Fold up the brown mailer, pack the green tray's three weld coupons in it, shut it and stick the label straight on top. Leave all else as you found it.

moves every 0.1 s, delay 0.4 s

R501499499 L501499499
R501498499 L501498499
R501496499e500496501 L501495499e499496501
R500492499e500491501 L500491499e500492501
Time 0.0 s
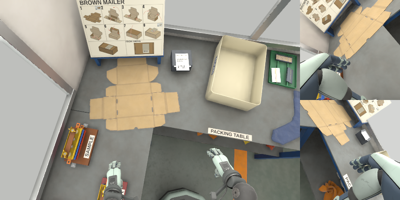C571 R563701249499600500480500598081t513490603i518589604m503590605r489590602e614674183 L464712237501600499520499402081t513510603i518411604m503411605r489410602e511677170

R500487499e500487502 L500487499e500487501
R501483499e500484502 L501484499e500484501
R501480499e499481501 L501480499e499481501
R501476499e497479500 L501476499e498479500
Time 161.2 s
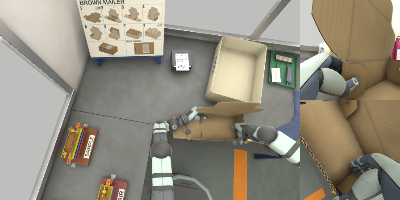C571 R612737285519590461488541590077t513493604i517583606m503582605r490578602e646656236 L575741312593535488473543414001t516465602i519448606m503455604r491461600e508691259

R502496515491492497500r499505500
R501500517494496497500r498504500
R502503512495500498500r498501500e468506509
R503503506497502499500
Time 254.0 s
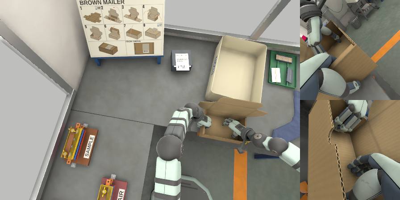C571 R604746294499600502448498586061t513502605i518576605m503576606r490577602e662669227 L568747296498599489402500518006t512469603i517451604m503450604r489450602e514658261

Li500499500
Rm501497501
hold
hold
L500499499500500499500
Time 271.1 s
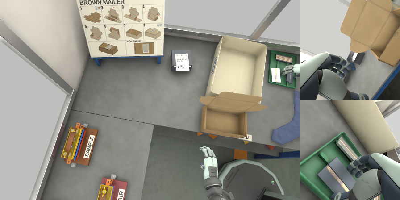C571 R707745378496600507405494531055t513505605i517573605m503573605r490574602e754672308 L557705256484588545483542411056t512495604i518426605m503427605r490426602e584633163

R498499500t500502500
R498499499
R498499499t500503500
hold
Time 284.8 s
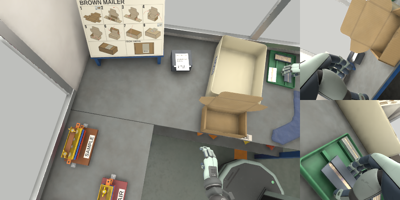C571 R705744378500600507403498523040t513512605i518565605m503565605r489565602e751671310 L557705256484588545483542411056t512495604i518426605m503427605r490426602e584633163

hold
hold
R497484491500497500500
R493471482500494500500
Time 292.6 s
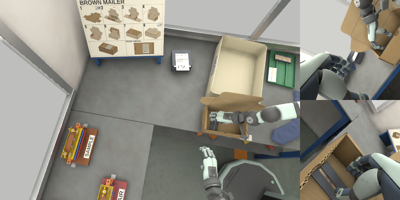C571 R588732303500600507403498526040t513516604i518568605m503570605r490574602e677662305 L556705256484588545483543411056t512495604i518426605m503427605r490426602e584633162

R551496485499494500500e541500515
R551498486499493499500e543502513
R552499487500491499500
R552499489500488500500
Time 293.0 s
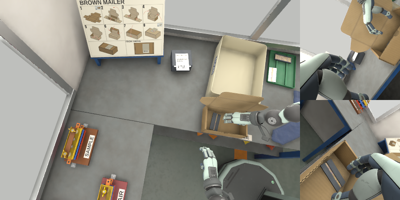C571 R608723296499600508401498515054t513506605i518573605m503573605r490574602e693655312 L556705256484588545483542411056t512495604i518426605m503427605r490426602e584633162

R553500490499486500500
R553500492499485499500
R552501496500486499500
R550502507500489500500
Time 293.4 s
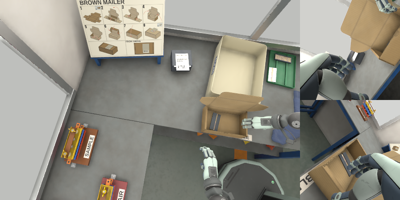C571 R628722292498600508400498502055t513506605i518573605m503573605r490574602e713656316 L556705256484588545483543411056t512495604i518426605m503427605r490426602e584633163

R545502520500494500500
R538503533
R530503541499502499500
R527504545499504499500
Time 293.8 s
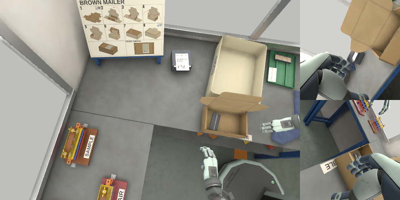C571 R650723292497600507402498483055t513506605i518573605m503573605r490574602e739661314 L557705256484588545483542411056t512495604i518426605m503427605r490426602e584633163

R526504545500504500500
R526503545501504500500
R525503545501504499500
R525504546500505499500
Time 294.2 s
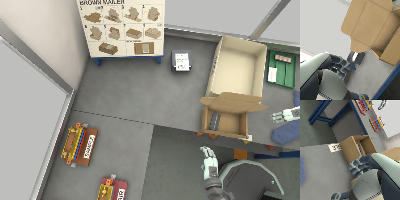C571 R664724309497600506401498484055t513506605i518573605m503573605r490574602e757667307 L557705256484588545483542411056t512495604i518426605m503427605r490426602e584633163

R524505546499506499500
R522506547499509499500
R520507548498512498500
R518508548498513498500
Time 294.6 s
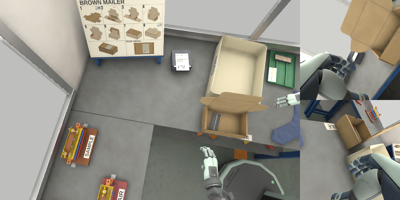C571 R675726329498600507401498490055t513506605i518573605m503573605r490574602e762670304 L557705256484588545483542411056t512495604i518426605m503427605r490426602e584633163

R516509547498513498500
R516509547498513498500
R516510546498513498500e474498514
R514515545499510499500
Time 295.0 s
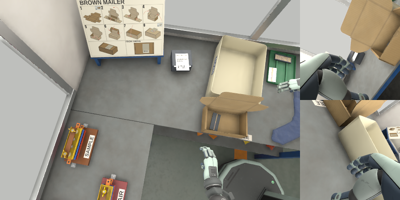C571 R685730353501600503400501508055t513506605i518573605m503573605r490574602e759669306 L557705256484588545483542411056t512495604i518426605m503427605r490426602e584633163

R511520539499506499500
R506513524
hold
hold
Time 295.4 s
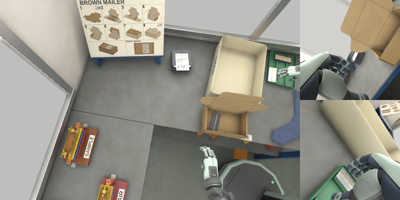C571 R691736372503600499403503524055t513506605i518573605m503573605r490574602e748667312 L557705256484588545483542411056t512495604i518426605m503427605r490426602e584633163

hold
R501498499501500500500
R500499499
R495503500500502498500
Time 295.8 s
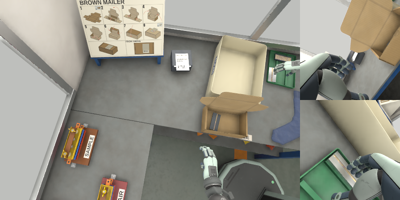C571 R692739377503600499403504525055t513506605i518573605m503573605r490574602e741668314 L557705256484588545483542411056t512495604i518426605m503427605r490426602e584633163

R486508501498504494500
R485510501498504494500
R492508500
R500505499500501499500
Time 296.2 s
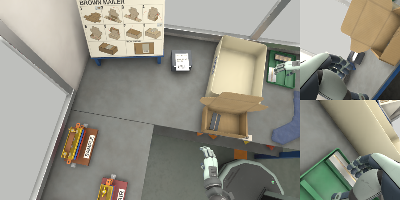C571 R692739377504600499404505526055t513506605i518573605m503573605r490574602e741668314 L557705256484588545483542411056t512495604i518426605m503427605r490426602e584633163

R503502499
R504503498
R505503498m500500501
R507502498i500499500
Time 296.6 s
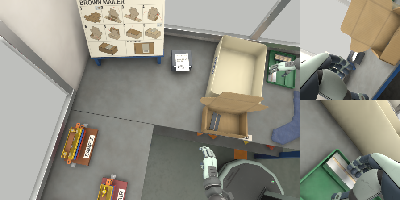C571 R688743378510599497405510529055t513506605i518573605m503573605r490574602e735669316 L557705256484588545483542411056t512495604i518426605m503427605r490426602e584633163

R508502497
R508503497
R509503497m500496501
R508503497m500494501
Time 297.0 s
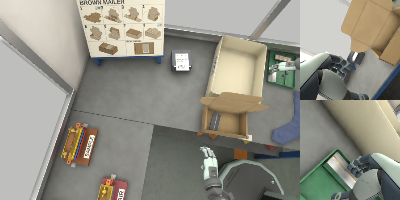C571 R688743377509600497405510529057t513506605i518573605m504576605r490574602e736669316 L556705256484588545483542411056t512495604i518426605m503427605r490426602e584633163

Rm500493501
Rm500491500
Rm500491500
Rm500491500
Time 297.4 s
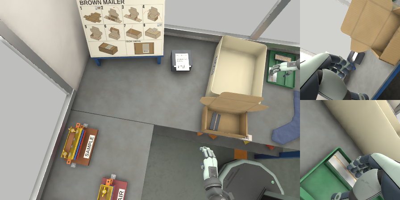C571 R690742377509600498405509529058t513505605i518573605m503578606r490574602e738669315 L557705256484588545483542411056t512495604i518426605m503427605r490426602e584633163

R505503498m500492500
Rm500492500
hold
hold
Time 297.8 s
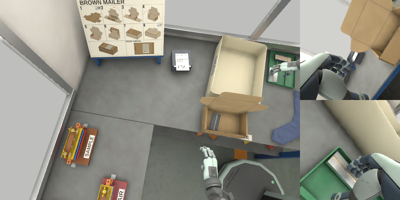C571 R690743377509600498405509529056t513505605i518573605m503575605r490574602e738669315 L556705256484588545483542411056t512495604i518426605m503427605r490426602e584633163

hold
R504499498m500494499
R505495497
R507495497
R507498497m500502501
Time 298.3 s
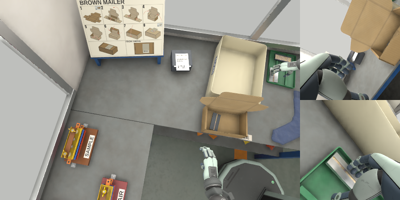C571 R690743377509600498405509529055t513505605i518573605m503573605r490574602e738669315 L556705256484588545483542411056t512495604i518426605m503427605r490426602e584633163

R505501497m500505501
R503503497m500505501
R503503498m500505500
R505503498m500505501
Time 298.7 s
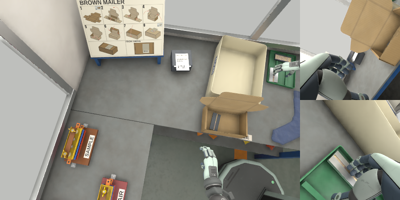C571 R693742376510599497405511530053t513505605i518573605m503568605r490574602e740668315 L557705256484588545482542411056t512495604i518426605m503427605r490426602e584633163

R506502498m500505501
R506502497m500505501
hold
Rm500502501
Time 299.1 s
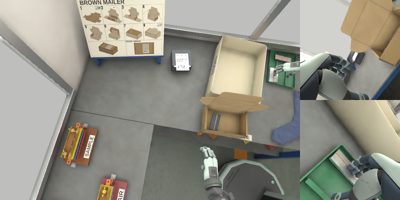C571 R694742376509600497405510529054t513505605i518573605m503571604r490574602e741668314 L557705256484588545483542411056t512495604i518426605m503427605r490426602e584633163

hold
Rm500501501
R501502499m500500501
R499498499499500497500
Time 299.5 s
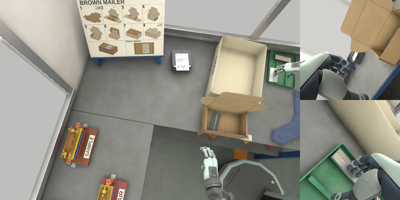C571 R695741376509600498405510529056t513505605i518574605m503575605r490574602e742668314 L557705256484588545483542411056t512495604i518426605m503427605r490426602e584633163

R496495500499500495500t500501500i500498500m500499501r500498500
R491495502498500495500t500505500i500495500m500495500r500495500
R487497502498500495500t500508500i500492500m500491500r500492500
R485499502499500495500t500510500i500490500m500489500r500490500
R484500502499500496500t500511500i500489500m500489500r500489500
R485501502499500496500i500495500m500495500r500495500
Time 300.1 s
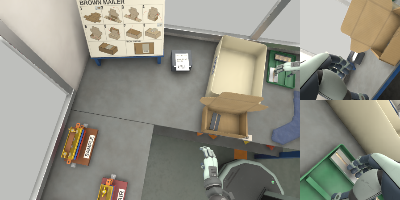C571 R693740377514599496406515529053t513507605i518571605m503573606r490572602e737667315 L557705256484588545483542411056t512495604i518426605m503427605r490426602e584633163

R486501503499500495500t500503500i500496500m500495500r500496500
R491502502498500494500m500499500
R495504500498500494500t500505499i500495499m500497499
R498504498t500501500i500499500m500498500e481508500
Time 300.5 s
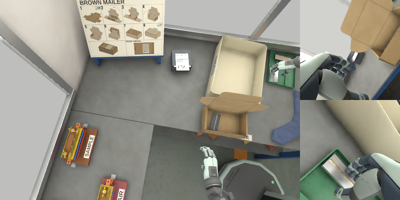C571 R686741378522597493407523529028t513519605i518559605m503561606r490560602e726666317 L557705256484588545483542411056t512495604i518426605m503427605r490426602e584633163

R501503498t500501500m500499500
R505504497499500497500
R507503497498500495500i500501500
R508504496498500493500m500501501
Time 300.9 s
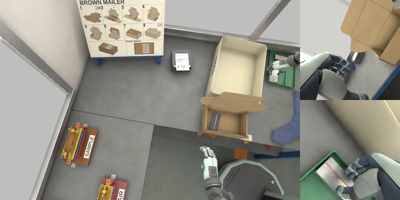C571 R683742379528596492409529528022t513522604i518556605m503557605r490558602e715668318 L556705256484588545483542411056t512495604i518426605m503427605r490426602e584633163

R507504496498500493500
R507503497497500492500
R507503497497500492500
hold
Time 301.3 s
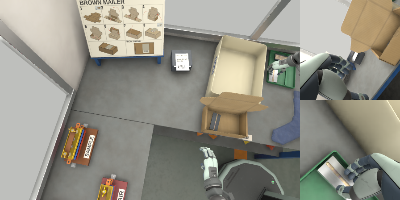C571 R685742379532594491410534528023t513521605i518557605m503556605r490558602e711669317 L556705256484588545483542411056t512495604i518426605m503427605r490426602e584633163

R505503497
Rm500502501
Rm500502500
Rt500502500m500498500r500498500
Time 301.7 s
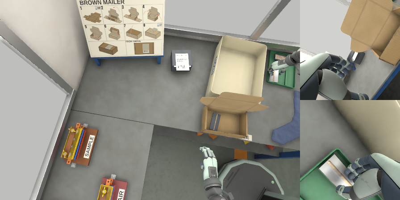C571 R685742378540591488413542526024t513521605i518558605m503557605r490558602e703671316 L556706256484588545483542411056t512495604i518426605m503427605r490426602e584633163

R505504497t500505500i500496500m500495500r500495500
R506504497t500505500
R507504497m500496500
Ri500501501m500499500
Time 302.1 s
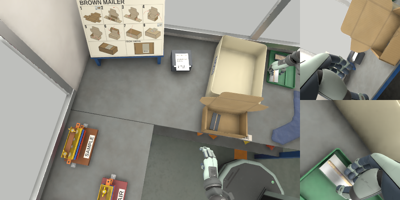C571 R686742378540591488413542526024t513521605i518558605m503558605r490558602e703671316 L556705256484588545483542411056t512495604i518426605m503427605r490426602e584633162

R506503497t500507498i500497499m500498499
Rt501513496i500494499m500496499
Rt501513495i500493498
R504502498500500499500t501508497i500496499
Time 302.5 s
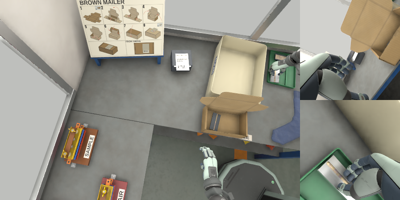C571 R686742378540591488413542526015t513526605i518554605m503552605r490553602e704670316 L556705256484588545483542411056t512495604i518426605m503427605r490426602e584633162

Rt499490503i500504502m500504501
Ri500506503m500506502
R503502497i500507503m500506502
R505504497500500503500m500505502
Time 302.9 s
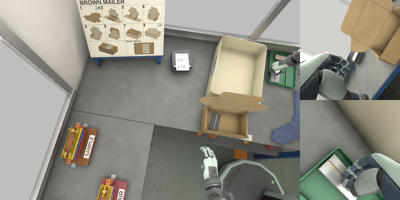C571 R687742378541590488414543526000t514538601i518548603m504548604r490553602e704670317 L557705256484588545483542411056t512495604i518426605m503427605r490426602e584633163

R507504497501500506500i500507502
R508503497503500510500i500508502
R509503496504500512500i501509502
R510503496504500513500
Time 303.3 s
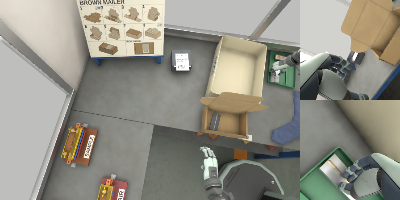C571 R687742378539591488413541527010t513527604i517548605m504551605r490553602e706670317 L556705256484588545483543411056t512495604i518426605m503427605r490426602e584633163

R509503497504500512500
R507503497502500507500i500506501
R505503498i500504501m499499501
R503503498500500500500m499498500
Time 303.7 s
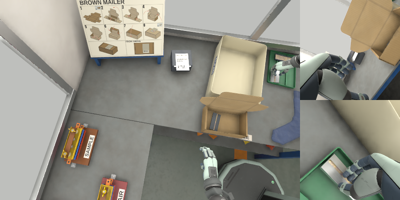C571 R689742377523597493407524528014t513527604i518553606m504555606r490553602e725668318 L557705256484588545483542411056t512495604i518426605m503427605r490426602e584633163

Ri500499500m500497500
hold
R504503499500501500500i500498499m500497500
R504503498501501505500i500497499
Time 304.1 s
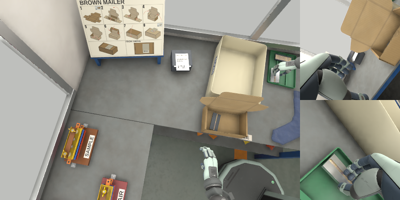C571 R689742377516599495406517529017t513527604i518557607m503555606r490553602e732668317 L556705256484588545483542411056t512495604i518426605m503427605r490426602e584633163

R504502498503500510500i500496499m500497500
R503501499504500513500
R502500499505500515500
R499500499505500515500
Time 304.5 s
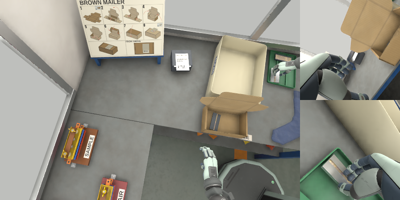C571 R689742377511599497405511529015t513526604i518555606m503553606r490553602e734669316 L556705256484588545483542411056t512495604i518426605m503427605r490426602e584633163

R498499500504500514500m500499499
R498498500
R499497499501501503500m500501500
hold
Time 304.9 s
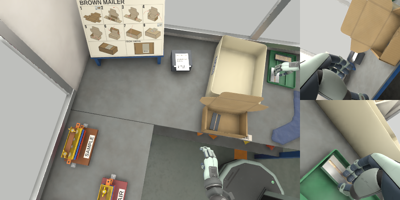C571 R689742377493600503405492529014t513526604i518553605m503551606r490553602e745672313 L557705256484588545482542411056t512495604i518426605m503427605r490426602e584633163

hold
R501499499
hold
R499498499500499498500t500498500i500502500m500503500r500502500
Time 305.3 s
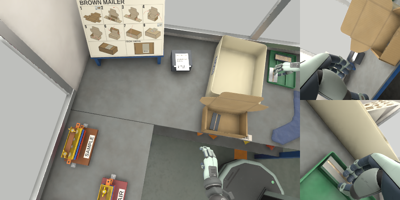C571 R688742378485599504406485530013t513526604i518553605m503551605r490553602e748673312 L557705256484588545483542411056t512495604i518426605m503427605r490426602e584633163

R497496500499499495500
R495495501498500494500
R494497502t500499500
R495499501500500498500
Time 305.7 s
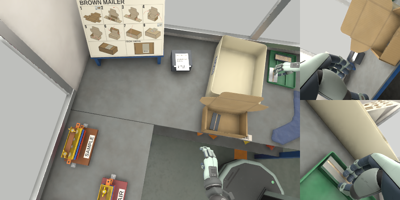C571 R688742378487599504405487529015t513526604i518553605m503553605r490554602e748673312 L557705256484588545483542411056t512495604i518426605m503427605r490426602e584633163

R499501500
R500502499
R501502498
R501503498
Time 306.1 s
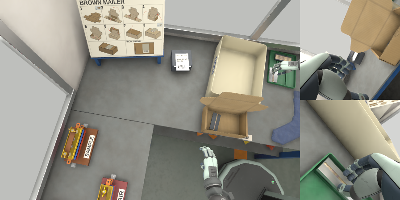C571 R686741379492600502405492529018t513524604i518554605m503555605r490555602e743672314 L557705256484588545483542411056t512495604i518426605m503427605r490426602e584633163

R501504499
R501504499t500498501
hold
hold
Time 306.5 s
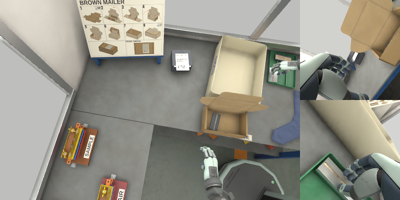C571 R686742379492600503405492529017t513525604i518555605m503555605r490555602e742672314 L557705256484588545483542411056t512495604i518426605m503427605r490426602e584633163

hold
R503503498
R505503498t500498500
R506502498
R507502498t500496501
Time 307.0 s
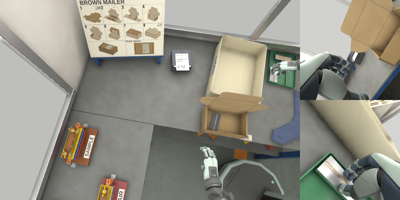C571 R686742379492600503405492529017t513525605i518555605m503555605r490555602e742672314 L557705256484588545483542411056t512495604i518426605m503427605r490426602e584633163

R508501498t500495501
R507499498500500500500t500498500
R506498497t500501500
R504498497
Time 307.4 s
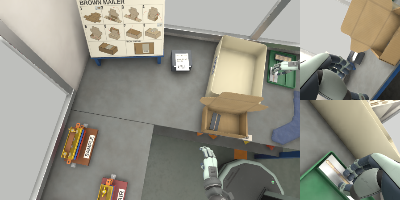C571 R688742379493600503405492529018t513524604i518555605m503555605r490555602e744672313 L557705256484588545483542411056t512495604i518426605m503427605r490426602e584633163

R503499498
R501499499
hold
hold
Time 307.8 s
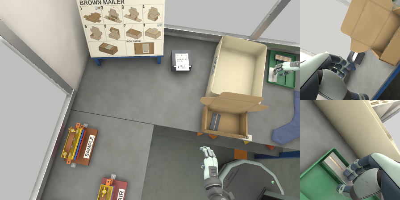C571 R690742378493600503405492529019t513523605i518555605m503555605r490555602e745672313 L557705256484588545483542411056t512495604i518426605m503427605r490426602e584633163

hold
hold
R499498498
hold
R499499498
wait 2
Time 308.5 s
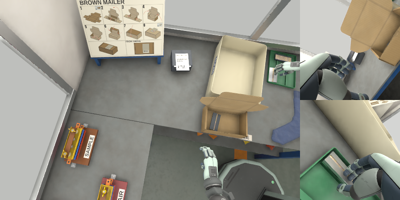C571 R690742378493600502405492529018t513524605i518555605m503555605r490555602e745672313 L557705256484588545483542411056t512495604i518426605m503427605r490426602e584633163

R498494499499500496500t500502500i500498500m500498500r500499500
R496491500497500492500t500504499m500499499r500497500
R492492500497500490500t501510498i500495499m500497499
R489497499497500489500t500502500i500499500m500499500
R486500499496500487500t500505499i500497499m500498500
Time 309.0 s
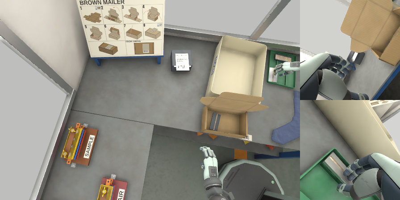C571 R690742378495600502405495529017t513524605i518554605m503554605r490555602e744671313 L557705256484588545483542411056t512495604i518426605m503427605r490426602e584633163

R484501499496500486500t499496501i500501501m500500501
R487503499496500487500i500501500
R492505499497500489500
R496504499498500493500
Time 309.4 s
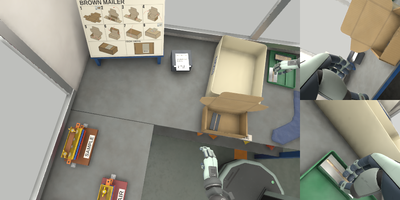C571 R687740378509600497405509529009t513530604i518551605m503552605r490552602e731668317 L557705256484588545483542411056t512495604i518426605m503427605r490426602e584633163

R500503498
R502503498500500499500m500501500
R502504498500500498500
R502504498499500496500
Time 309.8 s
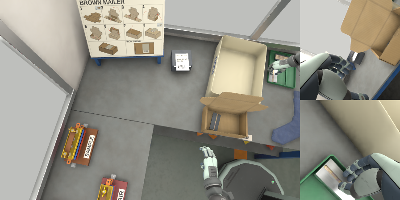C571 R682742379527596492408528528012t512527605i518552605m503551605r490552602e715668318 L556705256484588545483542411056t512495604i518426605m503427605r490426602e584633163

R503503497498500494500m500503501
R504503497498500494500
R505503497498500495500m500504502
R507503497498500496500
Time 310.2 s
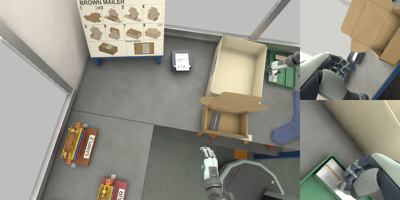C571 R682742379529595491409531528011t512527605i518552605m503550604r490552602e712669318 L557705256484588545483542411056t512495604i518426605m503427605r490426602e584633163

R508504496498500496500
R507505496498500495500
R506505496498501494500
R505504497498501494500
